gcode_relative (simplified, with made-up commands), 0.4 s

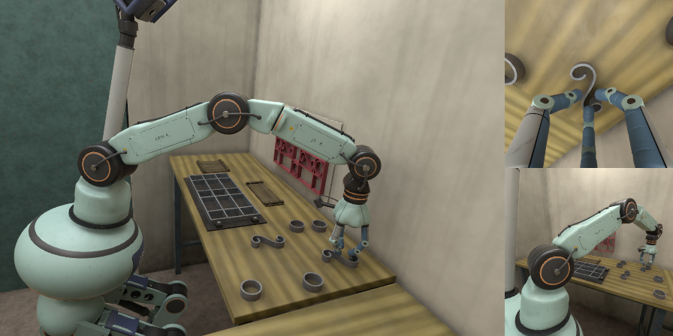R 607 -206 43, 0 0 -100, 92 39 0, 23, tips 0 -19 147, 17 10 147, -17 9 147. Base. Camera 209 -833 507, 18 92 -34, 98 -17 8

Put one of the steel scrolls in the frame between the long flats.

G91 G1 X-0.6 Y1.1 Z-20.3 A0.0 B0.0 C0.0 S5.8
M100 (thumb) 0.0 6.5 0.0
M100 (index) -5.9 -3.5 0.2
M100 (middle) 5.5 -3.3 0.1
